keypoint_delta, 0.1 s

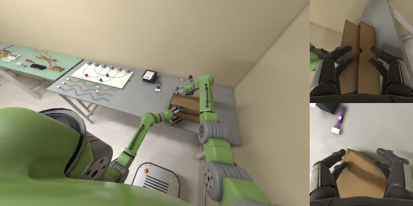R 215 618 572, -32 84 44, 95 27 18, 74, tips 18 -45 146, 18 45 147, -18 45 147, -18 -45 146. L 184 634 368, 89 33 32, -16 87 -47, 44, tips 19 29 146, 18 -31 146, -18 -30 147, -18 30 147. Base. Head 19 53. Camera 722, 0 80 60, 100 0 0

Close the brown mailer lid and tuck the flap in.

R493507499505507497515501499t500500500i500500500m500497500r500500500 L499509496500496500499504497t500499500i500500500m500496501r500500500 B500500500
